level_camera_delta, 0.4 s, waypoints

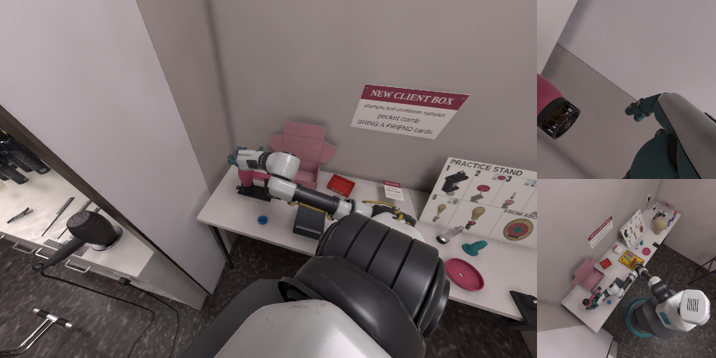R -85 437 542, -20 23 95, -95 20 -24, 96, tips 15 -12 123, 24 105 124, 6 106 125, -10 40 66, -21 39 59. Base. Head -45 47. Camera 738, 0 73 68, 100 0 0

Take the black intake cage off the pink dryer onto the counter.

R496510512484505501484t500512501i500492501m500488500r500500501l500500500 B500500500 E501499
